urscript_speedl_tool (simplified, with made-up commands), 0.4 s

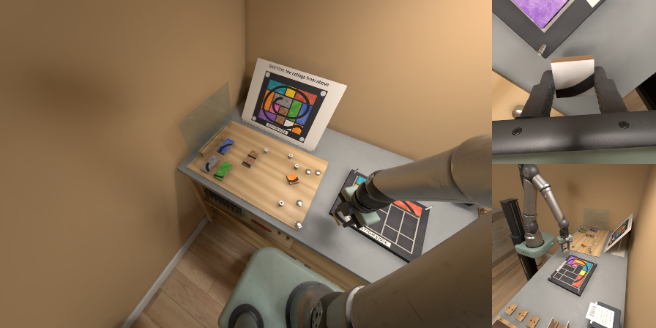R 326 607 205, -1 100 0, 25 0 -97, 41. Base. Camera 690, 0 82 57, 100 0 0

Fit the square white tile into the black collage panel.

speedl(in_tool([0.245, 0.131, -0.001, 0.00, 0.01, -1.00]), a=5)
rq_move(187)
set_base([0.000, 0.000, 0.000])
